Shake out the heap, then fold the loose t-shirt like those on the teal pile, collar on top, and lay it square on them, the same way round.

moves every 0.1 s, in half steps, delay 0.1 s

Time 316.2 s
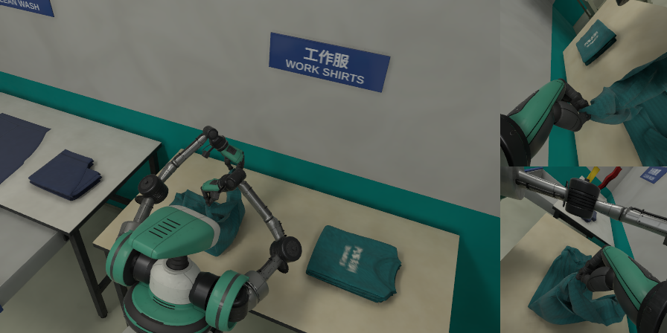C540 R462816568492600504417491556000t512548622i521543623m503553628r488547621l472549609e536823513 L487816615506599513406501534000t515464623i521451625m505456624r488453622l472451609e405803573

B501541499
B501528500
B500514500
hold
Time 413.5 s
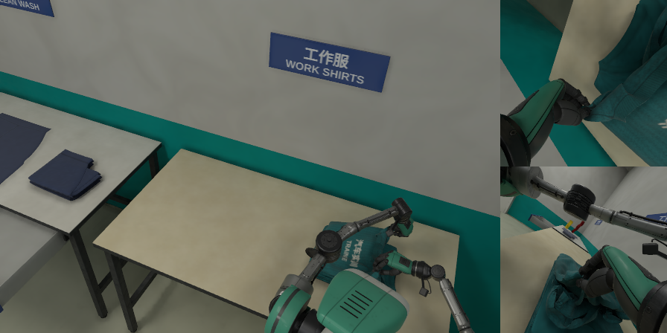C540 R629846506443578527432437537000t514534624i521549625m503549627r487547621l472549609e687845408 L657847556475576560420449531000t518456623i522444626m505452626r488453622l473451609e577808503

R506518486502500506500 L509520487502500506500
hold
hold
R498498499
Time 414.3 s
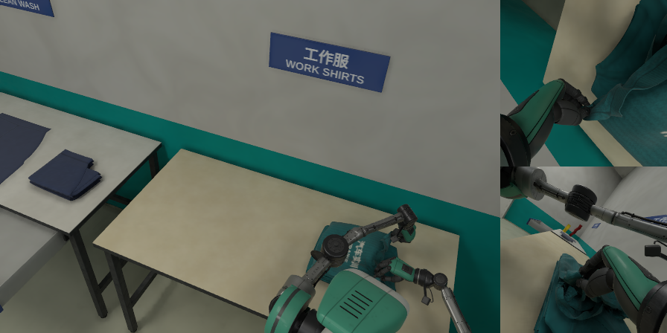C540 R630850504440575529435433536000t514534624i521549625m503549627r487547621l472549609e688849404 L659851554472574561422445531000t518455623i522443626m505452626r488453622l473451609e581809500

hold
hold
hold
hold
hold
hold
hold
Li497527487
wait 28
Lt502466478
hold
hold
hold
hold
hold
hold
hold
R502506499 L501508498
R504514499 L503518495
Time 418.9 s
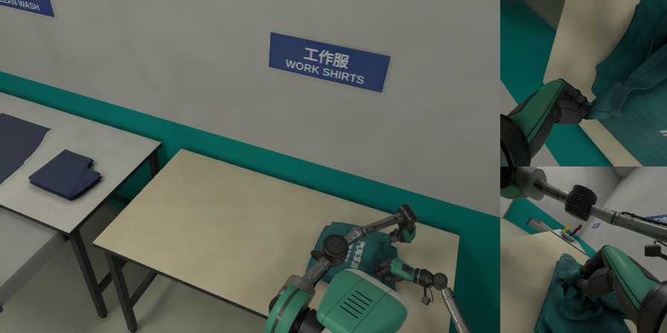C540 R630850504440575529435433536000t514534624i521549625m503549627r487547621l472549609e688849404 L659851554472574561422445531000t519452622i522442627m505455624r488453622l473451609e581809500

R504518499 L504522493
R506516498 L504520493
R505516496 L502520493
R503516497 L501520496
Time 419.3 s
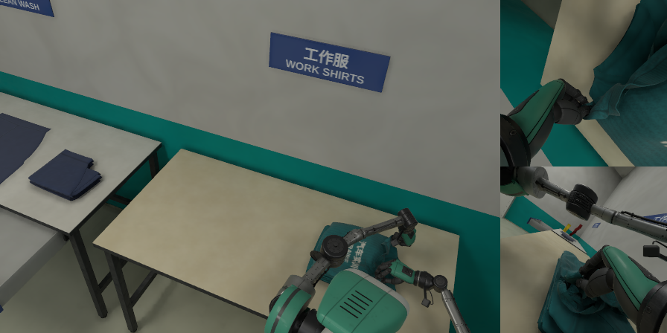C540 R631853503440575529435433536000t514534624i521549625m503549627r487547621l472549609e688850403 L660855553472574561422445531000t519452622i522442627m505455624r488453622l473451609e580811501

L501512498
R500502500
hold
hold
hold
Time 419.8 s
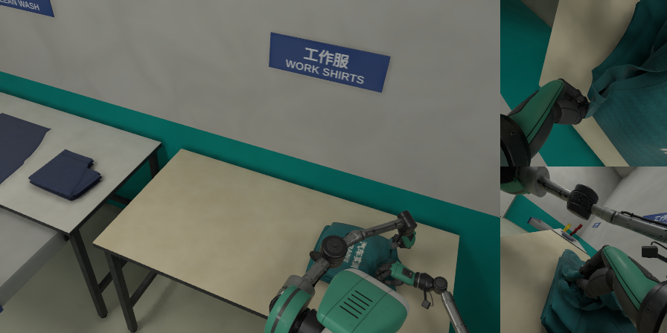C540 R632855503440575529435433536000t514534624i521549625m503549627r487547621l472549609e687851402 L660858552472574561422445531000t519452622i522442627m505455624r488453622l473451609e580812502

hold
L498498499
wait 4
Rt506539479i497477488m502487492r500501500l500501500 Lt501468480i498526488m500508495r500499500l499499500
Rt504526489i498490494m501497495r499508501l499506501 Lt499484491i499515493m500498498r499492501l498493501
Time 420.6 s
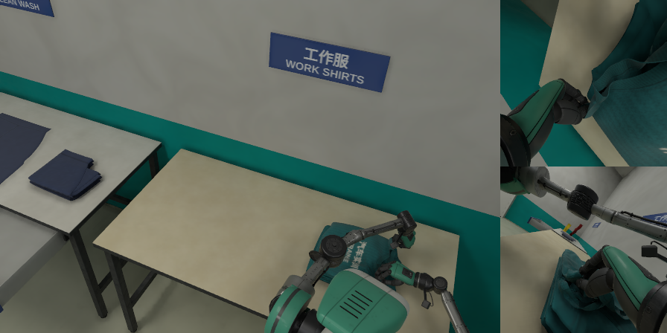C540 R632855503440575529435433536000t514534624i521549625m503549627r487547621l472549609e687851402 L660857552472574561422445531000t519452622i522442627m505455624r488453622l473451609e579812502

Rt502504498i500508500m501510498r499518502l499516501 L500500500t496508500i499499498m499489500r499482502l498486501
Rt501493501i500516501m501511498r499518500l499518500 Lt495520502i499492499m499484501r500482500l500479500
Rt502490501i501517500m501514499r501514499l500512500 Lt494524503i499492499m499478502r501487500l501485499
Rt501489501m500511500r502509499l501507499 Lt496521502i500492500m499483501r501495499l502494499
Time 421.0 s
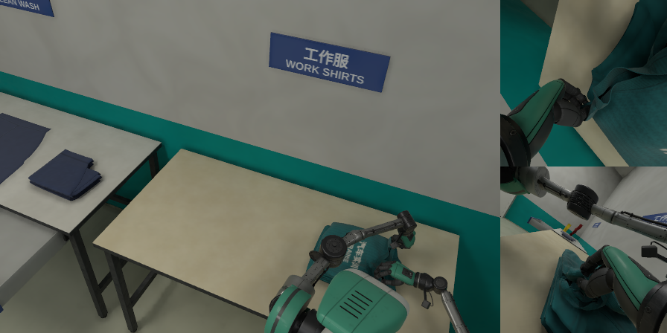C540 R632855503440575529435433536007t515535623i521557625m504558625r486562622l471563610e687851402 L660858552472574561422445531001t518459622i521440625m504446624r487438623l471438610e579812502

Rt500496501i500504500m500505501r501503500 Lt499507500i500497500m500493500l501499499
Ri500499500r500499500 Lt500499500m500500501
Li500501500m500502500
Rt500501500
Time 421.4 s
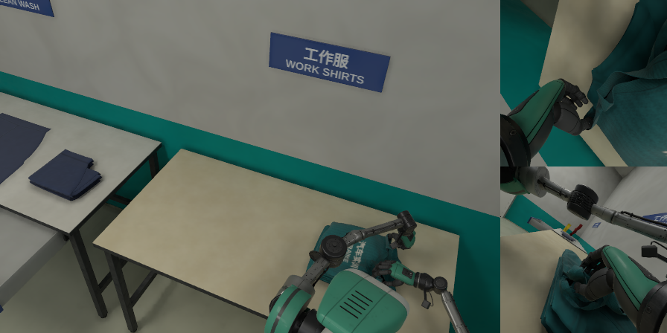C540 R632855503440575529435433536027t515526625i521568626m504568625r488568621l472570609e687851402 L660858552472574561422445531029t515476624i521432625m504432625r488433622l473431609e579812502

hold
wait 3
R503500497 L501498496
R514498492499500498500 L508498490499500498500
R524498489498500494500 L514498484500500494500
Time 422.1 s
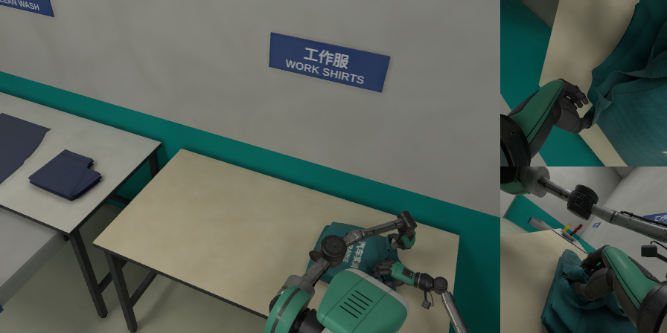C540 R632855503440575529434434536026t515527625i521567626m504567625r488567621l472570609e687851402 L660858552472574561422445531026t515473624i521433625m504433625r488433622l473431609e579812502

R528496488498500494500 L517498479500500494500
R527498486498500494500 L518498481500498494500
R527498486496500495500e511484487 L518496481500498494500
R527498486496500493500 L518498481500500494500
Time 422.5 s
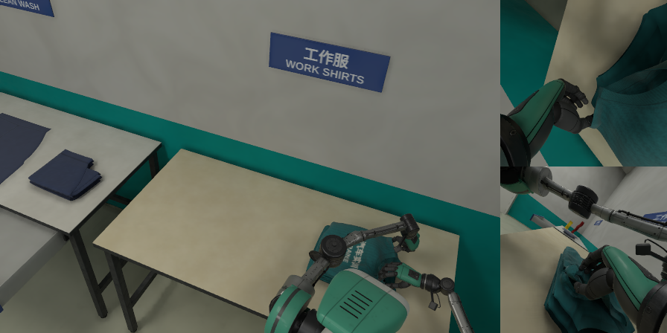C540 R638855500443577528432437537026t515527625i521567625m504567625r488567621l472570609e689850400 L664857548475576561419449530026t515473624i521433625m504433625r488433622l473431609e579812502

R527498486496500493500 L516496481500500494500
R527498486496500495500 L516498481498500494500
R527498486496500495500 L515498479498500494500
R523492487495500491500 L513494480497500490500
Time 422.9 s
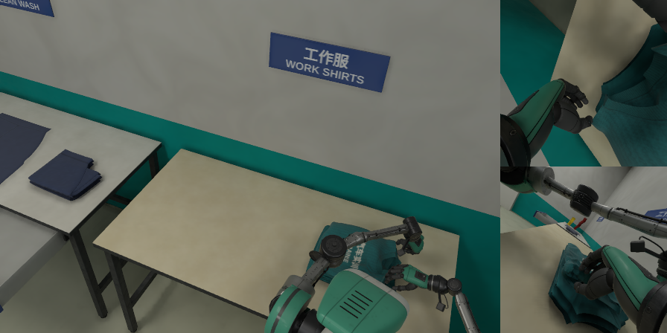C540 R644855497447581526429441539026t515527625i521567625m504567625r488567621l472570609e691847397 L668857544478577560417453530026t515473624i521433625m504433625r488433622l473431609e580812502

R516478489492502486500 L502478485494496485500e474484518
R507466494490504480500 L491466488488494480500
R500462494488504478500 L487462489486494479500
R500462494488504478500 L487462489483494478500
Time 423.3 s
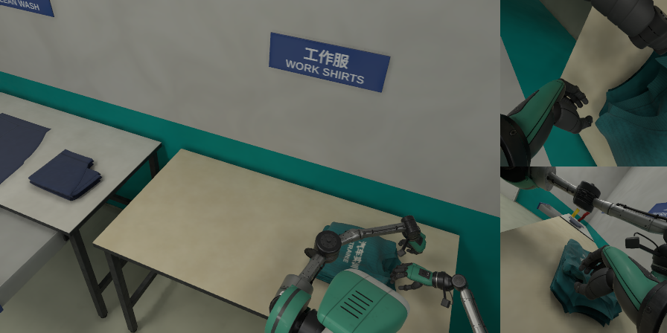C540 R648850495456587522424451543026t515527625i521567625m504567625r488567621l472570609e692842397 L668852540485582555412464530026t515473624i521433625m504433625r488433622l473431609e575809505

R503462495488504480500 L489464489483494478500
R503464495488504480500e504454514 L489464489484494479500
R503464495488504478500 L489464489486494479500
R503468495491504482500 L489468491487494483500
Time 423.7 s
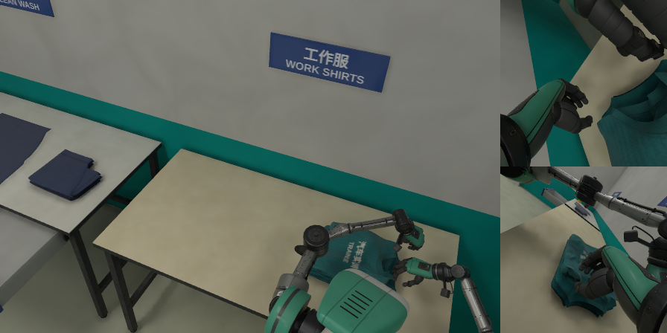C540 R649843494470594514419467549026t515527625i521567625m504567625r488567621l472570609e693833399 L666845537497589545406482529026t515473624i521433625m504433625r488433622l473431609e565808510

R501482496495502491500 L494484493493498489500
L499496498497500497500
L502500499
hold
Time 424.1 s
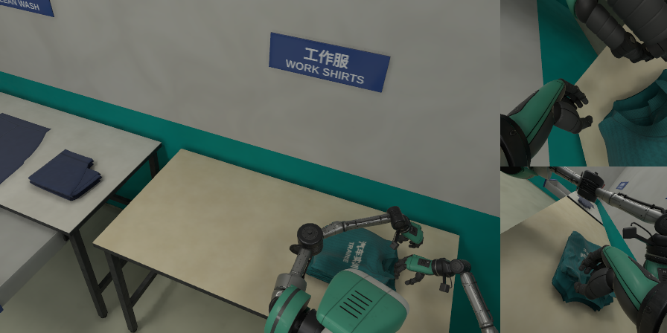C540 R649840493477597512418474551026t515527625i521567625m504567625r488567621l472570609e694828401 L665842536502591541405490528026t515473624i521433625m504433625r488433622l473431609e560809513

R498496499499502498500 L488494501499498498500t500505500i500495500m500496500r500495500l500495500
R493494496499512496500 L457482510496492495500t500510500i500490500m500490500r500489500l500490500
R488490493500520494500 L430470517493488489500t500515500i500485500m500485500r500488500l500485500e423492523
R488488493500524492500 L420466520491486488500t501514500i500486500m500486500r500487500e412492520
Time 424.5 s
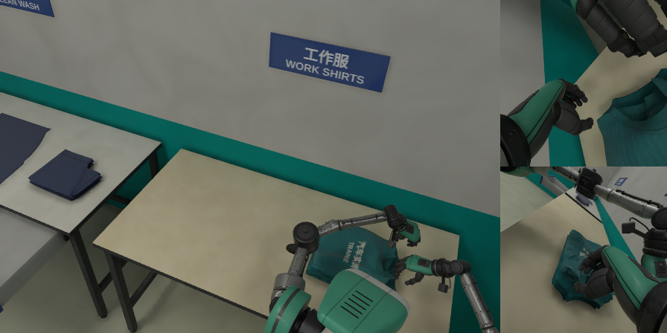C540 R649839493479597512421476556026t515527625i521567625m504567625r488567621l472570609e694827400 L660839538503592539403492525039t514480624i521426625m504426625r488425622l472423609e556808514

R490488492500524492500 L420466518491486488500r500491500
R490490492500524492500 L422466517491486490500
R490492492500524494500 L422468519491486490500
R490490492500522494500 L422466519491486488500l500499500
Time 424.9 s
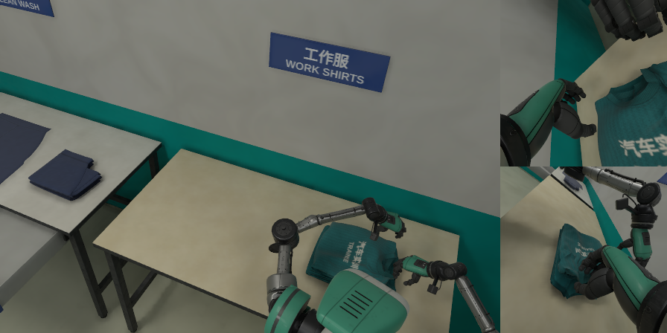C540 R647837491487598515431480569026t515527625i521567625m504567625r488567621l472570609e695824395 L643832541508594534401503515062t515492624i521415625m504415625r488415622l473415609e538808518

R490490492502522491500 L420466520491488488500
R490490492502524491500 L420466520491488490500e429500492
R489492499500526494500 L421470515492486492500l500499500e430500488
R488500518503528497500 L422482505492484494500e429504484
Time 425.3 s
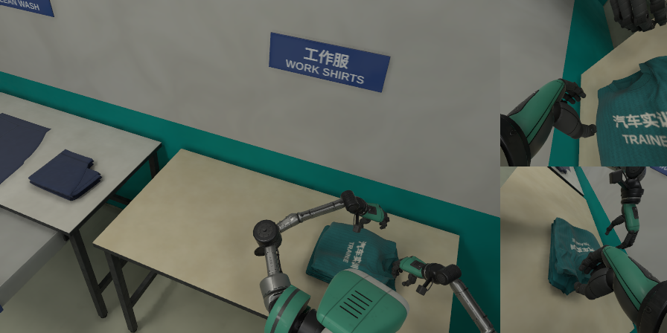C540 R645835490495598517443483580026t515527625i521567625m504567625r488567621l472570609e695821392 L627825546513595529401512505063t515492624i521415625m504415625r488414622l472414609e521809517

R484504533506530500500 L421490499493484496500l500499500
R484510540507532502500 L420494495493482498500l500499500
R484510542507532502500 L420494495493482498500
R484508542509530502500e492488531 L420492495494484500500
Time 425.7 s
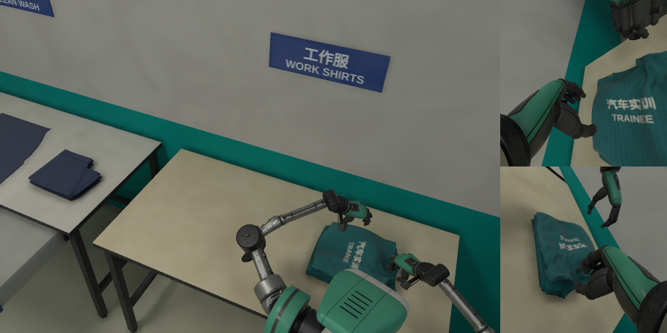C540 R642836497499598521462480590026t515527625i521567625m504567625r488567621l472570609e695819395 L610823545513596526402515492063t515492624i521415625m504415625r488414622l472412609e506811513

R484508540509530502500e491488534 L420492497494484500500
R484508540509532502500e488490539 L420494497495482497500
R484510540509532502500 L420494495495482497500
R484508542509532502500 L420492495493484498500
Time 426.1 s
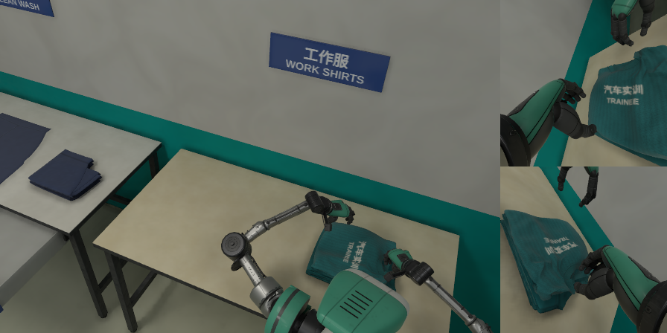C540 R639838506503596527484474595026t515527625i521567625m504567625r488567621l472570609e693817403 L593822545511596525404517479063t515492624i521415625m504415625r488414622l472412609e493814507

R484510542509532502500 L422494494494484500500
R484508542509532502500 L422494496494484500500
R484508542509532502500 L420494497493484498500
R484508540508532500500 L420492497495482497500
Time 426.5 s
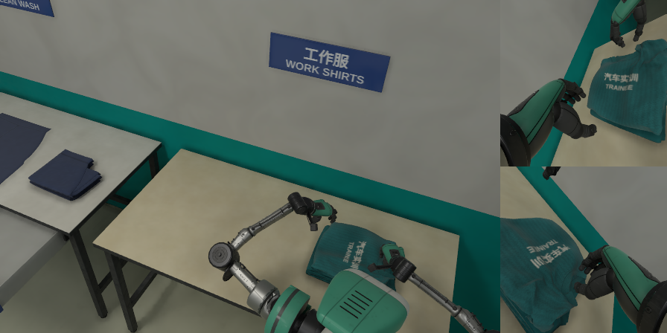C540 R637840515508595531507468595026t515527625i521567625m504567625r488567621l472570609e689816413 L576821544510597522407517467063t515492624i521415625m504415625r488414622l472412609e482817498

R482508540508532500500 L420492495496482499500
R482508540509532502500e463494554 L420492495494484500500
R487508535507528502500 L432496496493486498500
R493504519 L462498498498492499500
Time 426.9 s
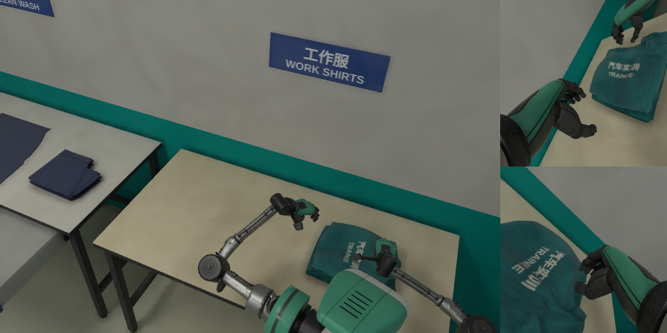C540 R633842524515593534529463588026t515527625i521567625m504567625r488567621l472570609e682816425 L559819543509598519412517455063t515492624i521415625m504415625r488414622l472412609e473821488

R497500505502504499500 L489498499
hold
R502500499500500500500
Rt502501500i500502500
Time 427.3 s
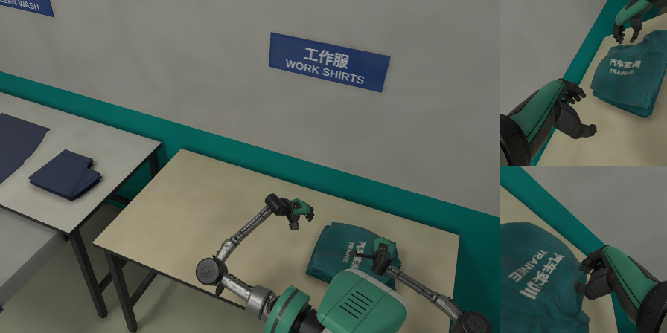C540 R633842525516592534532462587026t515527625i521567625m504567625r488567621l472570609e679816428 L556819543509598519413517453063t515492624i521415625m504415625r488414622l472412609e471822485

Rt523511498i501518501m499510503r500503501
Rt544530487i503545494m499531504r499519503l497508500
Rt547548471i505565478m500561494r497549497l493523497
Rt526557459i504551476m501570477r496562484l489542485
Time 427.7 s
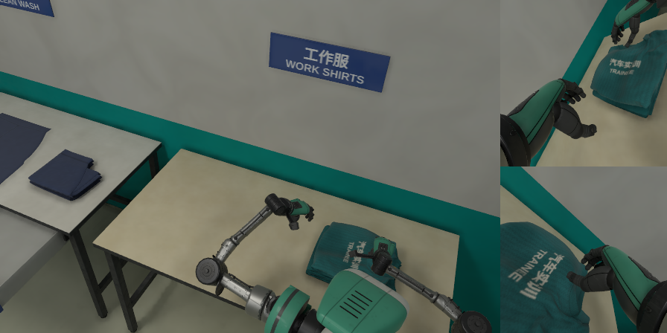C540 R633842526516593534532462587034t550545619i523599624m503589630r487580624l471575609e679816428 L556819543509598519413517453063t515492624i521415625m504415625r488414622l472412609e471822486

Rt498550460i503530478m501547477r496553475l491539481
Rt486531475i501512489m500521485l496525484
Rt489513491i501506494m500509491r499511489l499510492
Rt494504498r500504495l500505495
